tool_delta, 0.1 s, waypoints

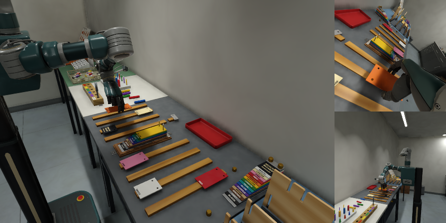R -252 485 946, 0 100 -1, 52 0 -86, 56, tips 15 10 125, 24 81 125, 6 81 125, -10 40 64, -22 39 57. Base. Camera 598, 0 47 88, 100 0 0

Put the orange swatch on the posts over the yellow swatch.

R519554500499500499498t500501500i500499500m500500501r500500500l500500500 B500500500
